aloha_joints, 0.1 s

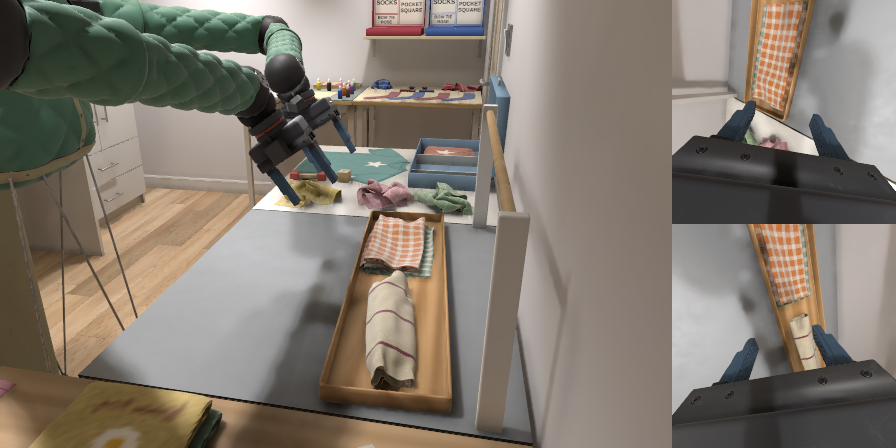R joints 94 46 -108 125 -132 72 4, 720 -129 182, 55 3 -83, 83 -7 55, 76. L joints 83 44 -95 122 -131 71 -11, 736 85 181, 53 -15 -84, -84 7 -54, 76. Torso joints 717. Base. Camera 875 -1063 494, -11 92 -38, 99 12 -1
[1.447, 0.775, -1.650, 2.131, -2.287, 1.236, -0.200, 0.69, 1.637, 0.796, -1.877, 2.184, -2.297, 1.250, 0.064, 0.69, 0.717, 0.000, 0.000, 0.000]

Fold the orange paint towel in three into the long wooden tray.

[1.478, 0.755, -1.650, 2.169, -2.212, 1.301, -0.171, 0.72, 1.667, 0.850, -1.873, 2.244, -2.210, 1.270, 0.043, 0.73, 0.719, 0.000, 0.000, 0.000]
